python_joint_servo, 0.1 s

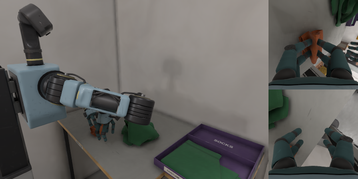R joints 69 54 -92 140 -113 87 62, 289 -139 116, 0 0 -100, -91 -42 0, 59, tips 19 -38 131, 19 37 131, -19 37 131, -19 -37 131. L joints 20 58 -53 111 90 -48 119, 369 103 41, 3 -71 -71, 2 -71 71, 4, tips 19 12 130, 19 -8 128, -19 -10 129, -19 13 131. Torso joints 744. Base. Camera -105 -785 574, 66 70 -27, 72 -69 -3
right.servo_j([1.197, 0.944, -1.610, 2.436, -1.977, 1.513, 1.074])
right.gripper.move(0.059)
right.move_thumb(0.019, -0.038, 0.131)
right.move_index(0.019, 0.037, 0.131)
right.move_middle(-0.019, 0.037, 0.131)
right.move_ring(-0.019, -0.037, 0.131)
left.servo_j([0.356, 1.004, -0.934, 1.938, 1.566, -0.833, 2.070])
left.gripper.move(0.004)
left.move_thumb(0.019, 0.012, 0.130)
left.move_index(0.019, -0.008, 0.128)
left.move_middle(-0.019, -0.010, 0.129)
left.move_ring(-0.019, 0.013, 0.131)
torso.move(0.744)
base.move(0.000, 0.000, 0.000)

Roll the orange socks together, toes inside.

right.move_thumb(0.019, -0.037, 0.131)
right.move_index(0.019, 0.038, 0.131)
left.servo_j([0.351, 1.006, -0.927, 1.929, 1.593, -0.834, 2.048])
left.gripper.move(0.000)
left.move_thumb(0.019, -0.006, 0.120)
left.move_index(0.019, 0.017, 0.113)
left.move_middle(-0.019, 0.017, 0.113)
left.move_ring(-0.019, -0.018, 0.112)
